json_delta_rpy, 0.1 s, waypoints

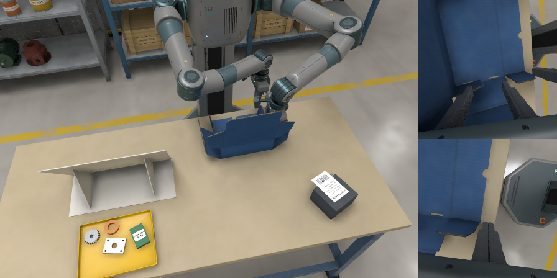R 386 122 41, 3 -1 -100, -100 -1 -3, 0. L 559 121 93, -24 -1 -97, -97 0 24, 65. Base. Camera 1367 -257 1068, -62 9 -78, 18 98 -4

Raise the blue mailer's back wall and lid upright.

{"right": {"position": {"x": 1.7, "y": 2.3, "z": -0.6}, "rotation": {"roll": 0.0, "pitch": -0.1, "yaw": 0.7}, "grip": 0.04}, "left": {"position": {"x": -1.1, "y": 0.1, "z": -7.9}, "rotation": {"roll": 0.5, "pitch": 1.6, "yaw": 0.5}}, "base": {"forward": 0.3, "left": -0.5, "turn_left": 0.0}}
